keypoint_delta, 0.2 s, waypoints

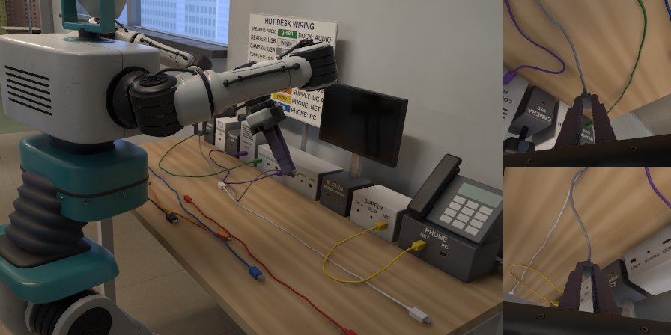R 121 404 1131, 46 86 -21, 41 0 91, 16. L -146 420 1502, -2 87 50, -100 0 -5, 16. Base. Camera 1284, 2 34 94, 100 -6 0

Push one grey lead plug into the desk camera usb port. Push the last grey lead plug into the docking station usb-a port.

R451497576523501557497500532 L509485514558500503525500488 B500500500
